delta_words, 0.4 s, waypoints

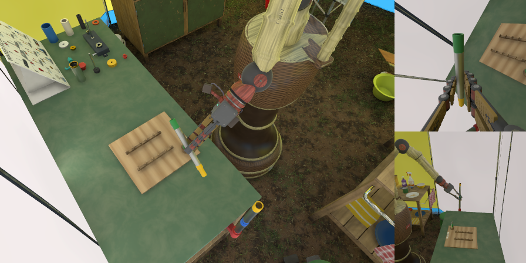R -8 681 355, -64 64 -42, 13 63 77, 17. Base. Camera 1000, 1 86 51, 100 -2 0

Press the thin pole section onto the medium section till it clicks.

R right 76 up 102 near 80 tipaway 9 ccw 13 tipleft 20 close 17 B500500500
